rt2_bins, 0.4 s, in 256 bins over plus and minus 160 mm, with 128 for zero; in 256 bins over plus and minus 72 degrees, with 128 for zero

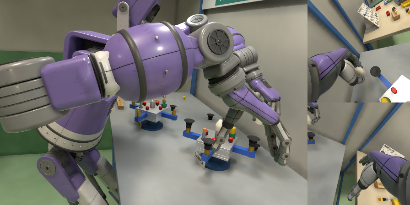R 433 -369 250, 0 0 -100, 100 0 0, 96, tips 15 -12 123, 21 106 124, 4 106 125, -13 107 122. L 579 -28 197, 1 0 -100, -78 62 -1, 22, tips 15 -26 124, 25 -63 125, 6 -63 125, -10 -43 55. Base. Camera 289 -795 468, -11 95 -31, 99 13 6

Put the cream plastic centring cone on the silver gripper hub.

0 128 128 128 128 128 128 0 128 128 128 128 128 128 128 128 128 128 128 128 59 129 153 128 128 149 236 128 128 128 128 128 128 128 128 128 128 128 128 128 128 128
